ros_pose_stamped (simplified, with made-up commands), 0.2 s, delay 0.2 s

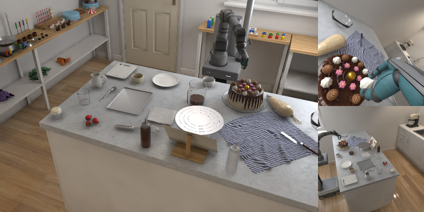R 489 242 247, 0 0 -100, 85 53 0, 14, tips 13 21 104, 12 57 105, 6 37 54. Base. Camera 2350 406 1162, -76 -31 -57, -38 93 1
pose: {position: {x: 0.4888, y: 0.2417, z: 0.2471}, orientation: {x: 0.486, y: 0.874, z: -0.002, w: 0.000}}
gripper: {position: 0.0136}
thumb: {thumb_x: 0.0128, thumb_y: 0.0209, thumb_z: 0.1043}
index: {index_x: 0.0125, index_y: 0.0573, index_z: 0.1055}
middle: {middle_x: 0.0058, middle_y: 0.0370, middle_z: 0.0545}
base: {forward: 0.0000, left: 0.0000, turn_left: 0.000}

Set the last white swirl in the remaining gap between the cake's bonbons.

pose: {position: {x: 0.4887, y: 0.2402, z: 0.2475}, orientation: {x: 0.486, y: 0.874, z: -0.001, w: 0.000}}
gripper: {position: 0.0000}
thumb: {thumb_x: 0.0127, thumb_y: 0.0280, thumb_z: 0.1029}
index: {index_x: 0.0135, index_y: 0.0493, index_z: 0.1038}
middle: {middle_x: 0.0058, middle_y: 0.0370, middle_z: 0.0544}
base: {forward: -0.0010, left: 0.0112, turn_left: 0.000}
